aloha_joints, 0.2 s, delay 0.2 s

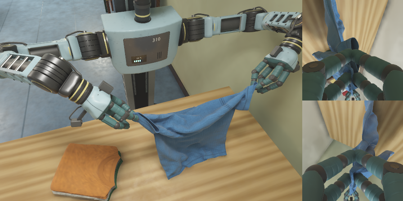R joints 128 72 -103 117 -55 60 32, 459 -155 1154, 34 65 -68, -89 -2 -46, 0, tips 19 -1 131, 19 8 133, -19 8 133, -19 -8 133. L joints 120 85 -93 105 -52 77 15, 460 287 1154, 35 -64 -68, 89 -1 46, 0, tips 19 4 131, 19 -5 133, -19 -7 133, -19 7 133. Torso joints 661. Base. Camera 706 -171 1567, -57 19 -80, 30 95 1
[2.090, 1.479, -1.625, 1.832, -0.903, 1.341, 0.255, 0.00, 0.019, 0.004, 0.131, 0.019, -0.005, 0.133, -0.019, -0.007, 0.133, -0.019, 0.007, 0.133, 2.230, 1.263, -1.791, 2.035, -0.962, 1.050, 0.567, 0.00, 0.019, -0.001, 0.131, 0.019, 0.008, 0.133, -0.019, 0.008, 0.133, -0.019, -0.008, 0.133, 0.661, 0.000, 0.000, 0.000]

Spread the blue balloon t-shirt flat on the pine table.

[2.108, 1.432, -1.558, 1.710, -0.826, 1.348, 0.176, 0.00, 0.019, -0.023, 0.112, 0.019, 0.038, 0.097, -0.019, 0.037, 0.097, -0.019, -0.037, 0.097, 2.241, 1.237, -1.713, 1.933, -0.901, 1.056, 0.479, 0.00, 0.019, 0.026, 0.111, 0.019, -0.034, 0.099, -0.019, -0.035, 0.098, -0.019, 0.035, 0.098, 0.661, 0.000, 0.000, 0.000]
